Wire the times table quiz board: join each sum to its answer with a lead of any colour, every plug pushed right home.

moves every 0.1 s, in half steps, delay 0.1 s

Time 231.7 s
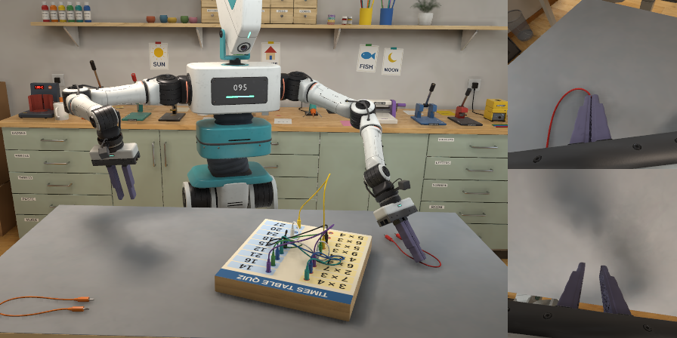C517 R406625584510596525401508510028e357558630 L621653545539576448421500439001e597569649

L494442516510500509500e518454512
L493432520511500510500
L493424525513502510500
L493420529514502512500
L493416534514502513500
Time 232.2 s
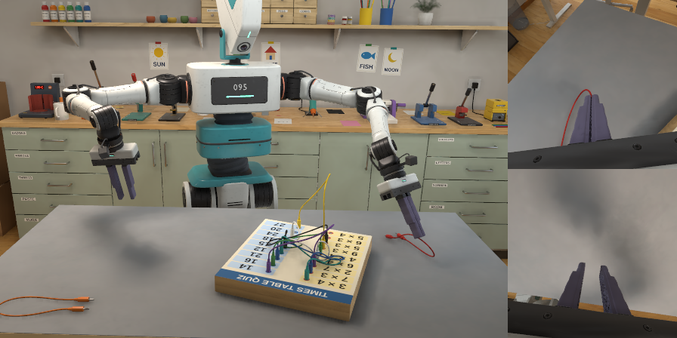C517 R406625584510596525401508510028e357558630 L619635551532584456420499440001e602556653

L490414537516502513500
L489414540516500513500
L487416540514500513500
L489420540514502512500
L490426537513502510500
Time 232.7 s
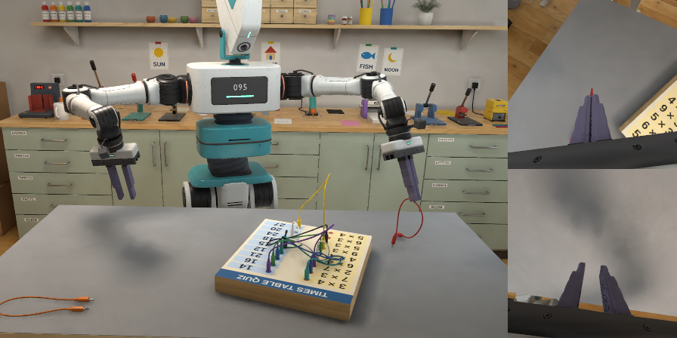C517 R406625583510596525401508510028e357558630 L617613560522592467420498441001e605547658

L492436532513500510500
L494446527510500509500
L493456520508500508500
L494466518507500506500
L497474512
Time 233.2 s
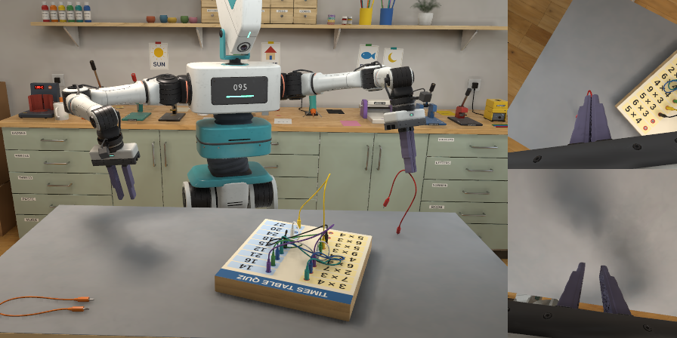C517 R406625584510596525401508510028e357558630 L615597569514596476419497441001e605540660

L497484508503500501500
L500492504503500501500
hold
hold
hold
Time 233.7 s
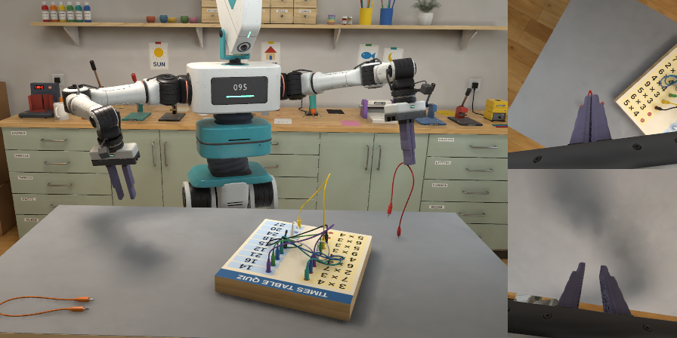C517 R406625583510596525401508510028e357558630 L614592571512597478419497441001e605539660

hold
hold
hold
hold
hold
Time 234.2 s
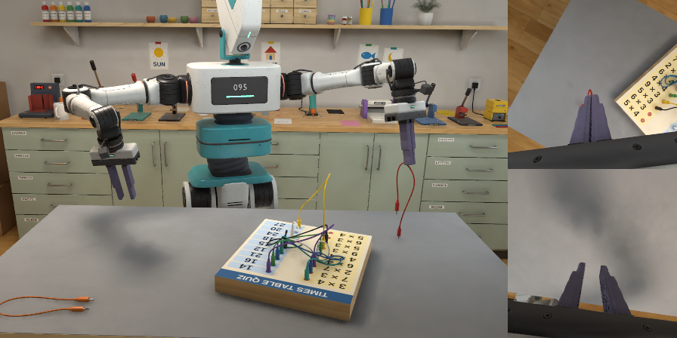C517 R406625583510596525401508510028e357558630 L614592571512597479419497441001e605539660

hold
hold
hold
hold
hold
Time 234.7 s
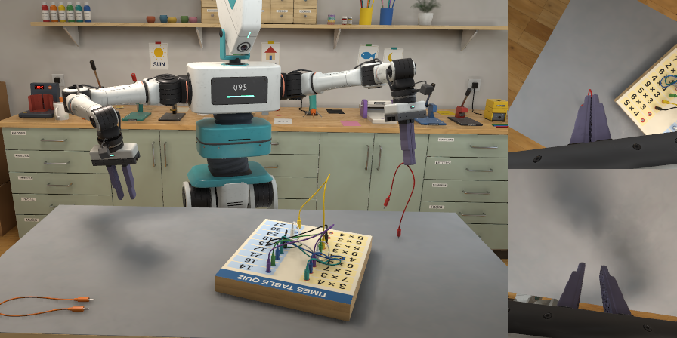C517 R406625584510596525401508510028e357558630 L614593571512597479419497441001e605539660

hold
hold
hold
hold
hold
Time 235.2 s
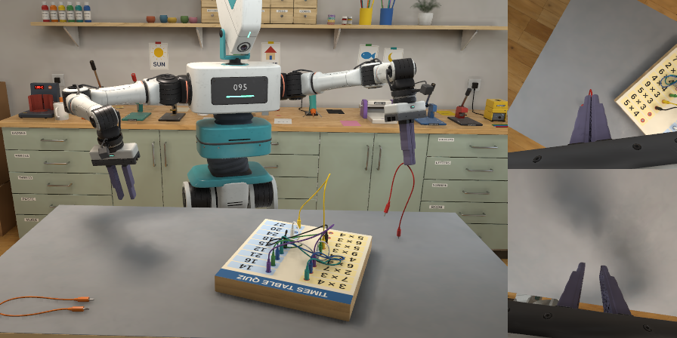C517 R406625584510596525401508510028e357558630 L614593571512597479419497441001e605539660

hold
hold
hold
hold
hold
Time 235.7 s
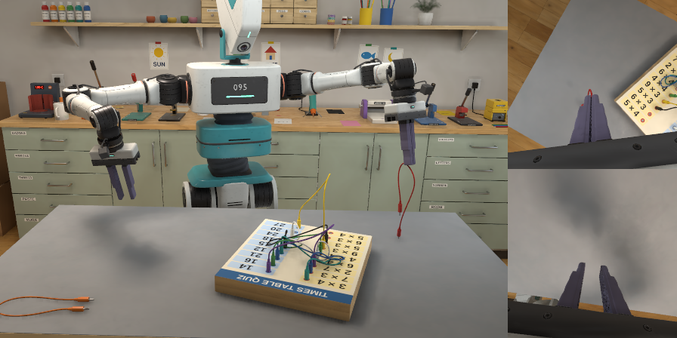C517 R406625584510596525401508510028e357558630 L614592571512597479419497441001e605539660

hold
hold
hold
hold
hold
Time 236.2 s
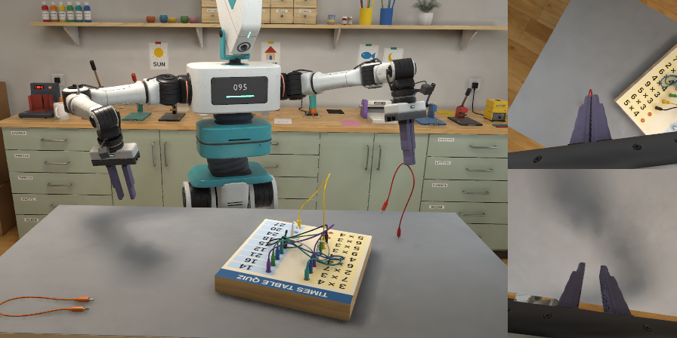C517 R406625584510596525401508510028e357558630 L614592571512597479419497441001e605539660

hold
hold
hold
hold
hold
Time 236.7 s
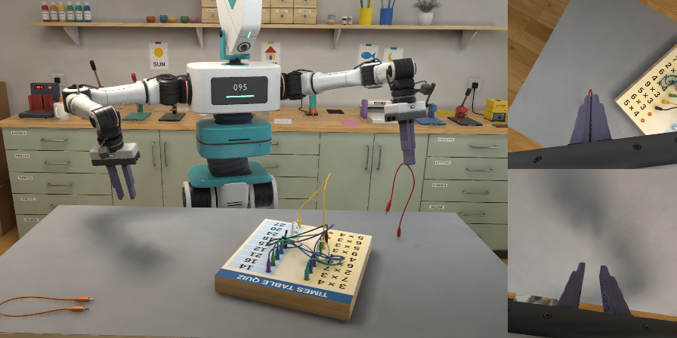C517 R406625584510596525401508510028e357558630 L614592571512597479419497441001e605539660

hold
hold
hold
hold
hold
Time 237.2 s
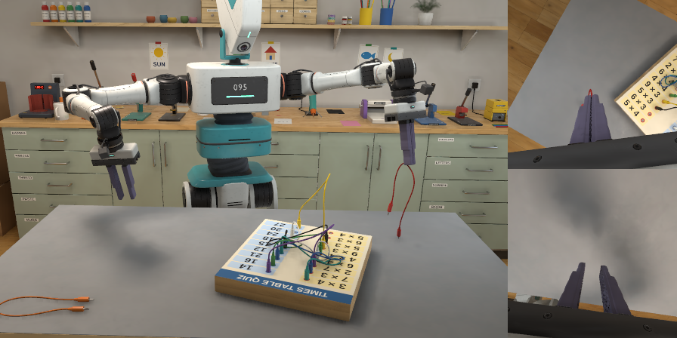C517 R406625584510596525401508510028e357558630 L614592571512597479419497441001e605539660

hold
hold
hold
hold
L494500507
